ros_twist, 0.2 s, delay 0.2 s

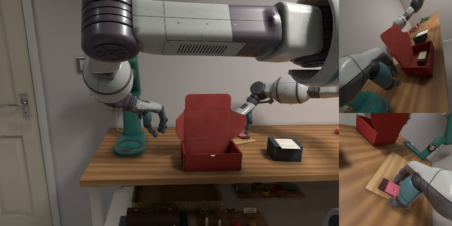R 716 157 27, -1 2 -100, -31 95 2, 54, tips 21 21 153, 30 95 154, 6 95 154. L 400 601 150, 20 -24 -95, -60 74 -31, 15, tips 21 -40 154, 30 -76 154, 6 -76 154. Base. Camera -644 579 506, 97 -2 -26, -3 -100 -1

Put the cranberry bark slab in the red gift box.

right_twist: {linear: {x: 0.000, y: 0.000, z: 0.000}, angular: {x: 0.00, y: 0.00, z: 0.00}}
right_gripper: {position: 0.033}
right_thumb: {thumb_x: 0.000, thumb_y: 0.006, thumb_z: 0.000}
right_index: {index_x: 0.000, index_y: -0.024, index_z: 0.000}
right_middle: {middle_x: 0.000, middle_y: -0.006, middle_z: 0.000}
left_twist: {linear: {x: 0.000, y: 0.000, z: 0.000}, angular: {x: 0.00, y: 0.00, z: 0.00}}
left_gripper: {position: 0.016}
left_thumb: {thumb_x: 0.000, thumb_y: 0.000, thumb_z: 0.000}
left_index: {index_x: 0.000, index_y: 0.000, index_z: 0.000}
left_middle: {middle_x: 0.000, middle_y: 0.000, middle_z: 0.000}
cmd_vel: {linear: {x: 0.000, y: 0.000}, angular: {z: 0.00}}
